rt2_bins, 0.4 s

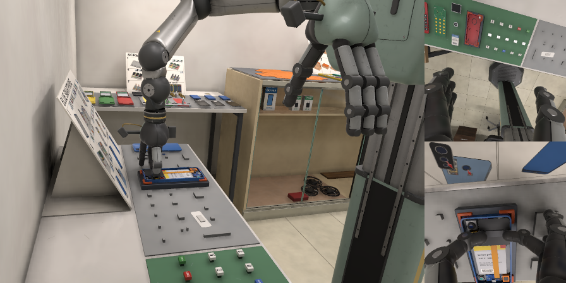R 476 -322 887, -1 3 -100, -15 -99 -2, 22, tips 0 -21 129, 23 83 143, 0 18 130, -23 87 141. L 407 197 1191, 0 0 -100, 0 -100 0, 126, tips 0 76 145, 23 -74 147, 0 -74 147, -23 -74 147. Base. Camera 769 556 1282, -45 -84 -30, -89 44 9

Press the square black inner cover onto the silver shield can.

0 128 128 128 128 128 128 204 128 124 129 128 128 128 128 134 129 128 128 128 128 128 128 128 128 128 0 128 128 128 128 128 128 128 128 128 128 128 128 128 128 128
